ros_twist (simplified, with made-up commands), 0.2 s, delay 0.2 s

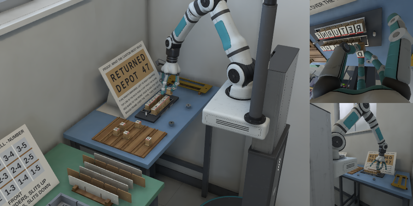R 505 -157 93, 0 19 -98, -93 -37 -7, 20, tips 0 -17 147, 89 -29 145, 9 14 147, -12 17 147, -91 -30 145. Base. Camera -392 1678 1220, 41 -76 -51, -88 -47 -1

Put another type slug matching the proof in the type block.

twist: {linear: {x: 0.007, y: -0.005, z: -0.019}, angular: {x: -0.04, y: -0.02, z: -0.01}}
gripper: {position: 0.004}
thumb: {thumb_x: 0.000, thumb_y: 0.000, thumb_z: 0.000}
index: {index_x: 0.000, index_y: 0.000, index_z: 0.000}
middle: {middle_x: 0.000, middle_y: 0.000, middle_z: 0.000}
ring: {ring_x: 0.000, ring_y: 0.000, ring_z: 0.000}
little: {little_x: 0.000, little_y: 0.000, little_z: 0.000}
cmd_vel: {linear: {x: 0.000, y: 0.000}, angular: {z: 0.00}}
